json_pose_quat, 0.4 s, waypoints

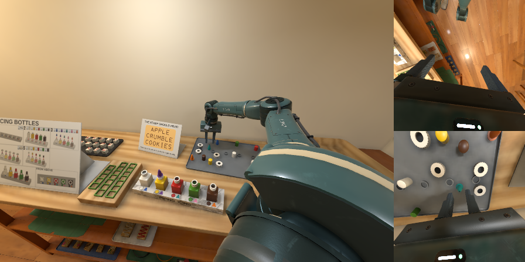R 450 -578 70, 0 0 -100, 80 60 0, 28. L 316 156 280, 0 0 -100, 0 100 0, 110. Base. Head -48 31. Camera 89 -67 518, 57 -63 -52, -74 -67 0
{"right": {"position": [0.450, -0.578, 0.070], "rotation": [0.002, 0.448, 0.894, 0.001], "gripper": 0.028}, "left": {"position": [0.316, 0.156, 0.280], "rotation": [0.000, -0.001, 1.000, 0.000], "gripper": 0.110}, "base": [0.000, 0.000, 0.000], "head": [-0.836, 0.550]}

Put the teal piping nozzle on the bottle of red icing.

{"right": {"position": [0.451, -0.578, 0.026]}}
